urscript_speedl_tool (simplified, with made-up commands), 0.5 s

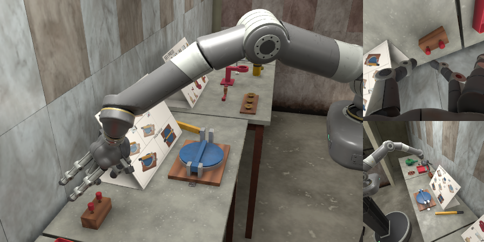R -245 630 849, -28 92 26, -76 -5 -65, 32, tips 0 -29 175, 30 125 157, 0 27 178, -30 125 157. Base. Camera 784, -1 46 89, 100 1 0

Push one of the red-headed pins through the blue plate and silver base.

speedl(in_tool([-0.002, 0.033, 0.048, 0.00, -0.17, -0.01]), a=5)
rq_move(201)
set_thumb([0.000, 0.000, 0.000])
set_index([0.000, 0.000, 0.000])
set_middle([0.000, 0.000, 0.000])
set_ring([0.000, 0.000, 0.000])
set_base([0.000, 0.000, 0.000])
